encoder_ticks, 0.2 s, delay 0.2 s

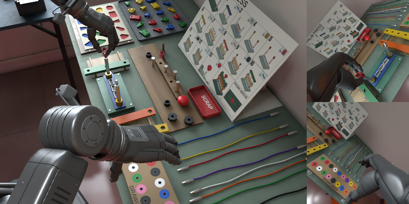R joints 126 73 -94 128 -96 74 -137, 438 -255 246, 0 0 -100, 97 25 0, 96, tips 15 -12 123, 21 106 124, 4 106 125, -13 107 122, -28 104 102. L joints 129 73 -118 132 70 -56 46, 441 241 149, 0 0 -100, -94 34 0, 11, tips 15 -33 124, 24 -58 125, 6 -60 125, -10 -43 56, -22 -42 51. Torso joints 174. Camera 377 -574 784, 18 64 -74, 96 -28 -1
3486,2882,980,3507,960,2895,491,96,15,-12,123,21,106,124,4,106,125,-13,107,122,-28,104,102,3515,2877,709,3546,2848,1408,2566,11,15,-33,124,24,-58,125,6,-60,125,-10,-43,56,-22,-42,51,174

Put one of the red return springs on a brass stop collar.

3486,2882,980,3507,960,2895,491,96,15,-12,123,21,106,124,4,106,125,-13,107,122,-28,104,102,3492,2879,701,3548,2817,1424,2578,0,16,-47,120,22,-50,123,6,-54,123,-10,-43,56,-21,-41,51,174
